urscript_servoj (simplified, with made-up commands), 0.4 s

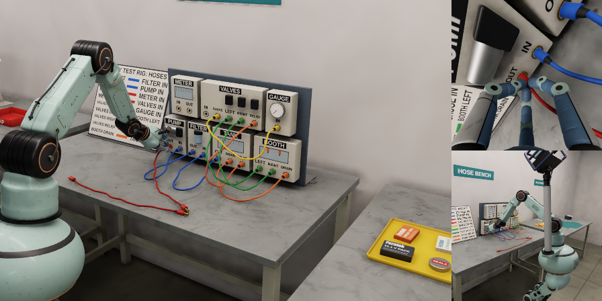R joints -14 42 99 30 -27 160, 681 123 66, 82 -1 -58, -58 1 -82, 6, tips 0 -9 145, 11 6 146, -10 5 146. Torso joints 256. Base. Camera -788 -1092 748, 79 50 -35, 53 -84 1
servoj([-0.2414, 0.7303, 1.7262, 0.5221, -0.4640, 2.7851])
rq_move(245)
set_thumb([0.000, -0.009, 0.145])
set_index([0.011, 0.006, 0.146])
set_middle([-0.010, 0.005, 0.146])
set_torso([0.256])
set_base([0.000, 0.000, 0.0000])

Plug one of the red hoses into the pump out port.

servoj([-0.2414, 0.7294, 1.7285, 0.5209, -0.4661, 2.7866])
rq_move(247)
set_thumb([0.000, -0.015, 0.146])
set_index([0.012, 0.007, 0.145])
set_middle([-0.012, 0.007, 0.145])
set_base([0.000, 0.000, 0.0002])
